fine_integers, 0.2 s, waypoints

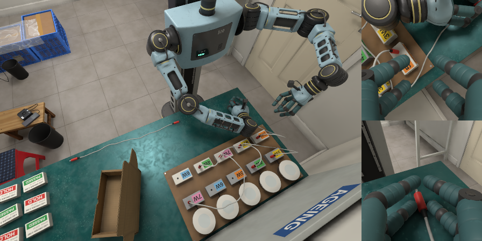R 314 98 27, -85 40 -36, 42 91 0, 2, tips 19 -8 131, 19 9 131, -19 14 131, -19 -14 131. L 497 165 159, -10 -50 -86, -76 59 -26, 28, tips 19 22 131, 19 -22 131, -19 -22 131, -19 23 131. Base. Camera 659 -432 816, -41 22 -88, 45 90 2
31411,9807,2711,-4212,-19008,-2926,168,1857,-841,13120,1857,947,13089,-1857,1429,13141,-1857,-1392,13149,49665,16534,15942,11436,-25250,6130,2792,1859,2229,13126,1857,-2183,13114,-1857,-2210,13106,-1857,2258,13145,0,0,0

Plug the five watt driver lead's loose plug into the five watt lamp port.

31435,9927,3440,-4246,-19036,-2905,0,1857,-495,13121,1857,447,13089,-1857,829,13141,-1857,-792,13149,49735,16595,15901,11429,-25238,6151,2787,1859,2235,13123,1857,-2241,13146,-1857,-2199,13112,-1857,2303,13111,-4,-10,4
